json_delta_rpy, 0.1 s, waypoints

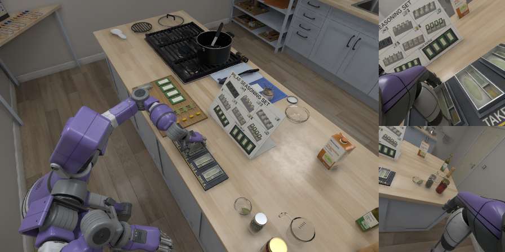R 414 -271 1170, 0 0 -100, 100 0 0, 96, tips 15 -12 123, 21 106 124, 4 106 125, -13 107 122. L 567 247 946, 0 0 -100, -87 -50 0, 92, tips 16 7 124, 21 -99 125, 4 -100 125, -12 -99 122. Base. Camera 539 -464 1953, -1 66 -75, 100 0 0

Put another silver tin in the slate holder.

{"right": {"position": {"x": -0.4, "y": 0.4, "z": 0.0}}, "left": {"position": {"x": 1.0, "y": 0.0, "z": -1.0}, "rotation": {"roll": 0.0, "pitch": 0.1, "yaw": 0.0}, "grip": 0.81, "thumb": {"thumb_x": 0.0, "thumb_y": -5.0, "thumb_z": 1.0}, "index": {"index_x": 0.0, "index_y": 3.0, "index_z": 1.0}, "middle": {"middle_x": 0.0, "middle_y": 1.0, "middle_z": 0.0}, "ring": {"ring_x": 0.0, "ring_y": 1.0, "ring_z": 0.0}}, "base": {"forward": -0.1, "left": 0.0, "turn_left": 0.0}}
